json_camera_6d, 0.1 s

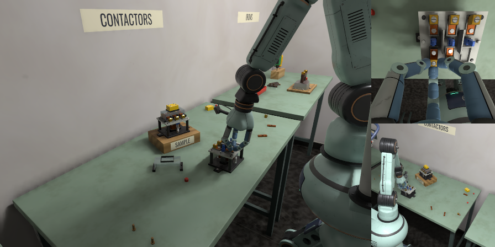R 171 83 824, -10 87 48, 92 -11 39, 5, tips 0 -12 146, 12 8 146, -4 3 145. Base. Camera 512, -3 -91 -41
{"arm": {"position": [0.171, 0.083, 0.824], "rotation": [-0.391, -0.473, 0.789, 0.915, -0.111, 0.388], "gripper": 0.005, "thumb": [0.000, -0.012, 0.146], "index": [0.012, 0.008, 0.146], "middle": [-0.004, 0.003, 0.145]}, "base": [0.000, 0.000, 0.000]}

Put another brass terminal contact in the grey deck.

{"arm": {"position": [0.171, 0.089, 0.827], "rotation": [-0.398, -0.479, 0.782, 0.912, -0.112, 0.395], "gripper": 0.000, "thumb": [0.000, -0.004, 0.142], "index": [0.002, 0.000, 0.139], "middle": [0.003, -0.001, 0.141]}, "base": [0.000, 0.000, 0.000]}
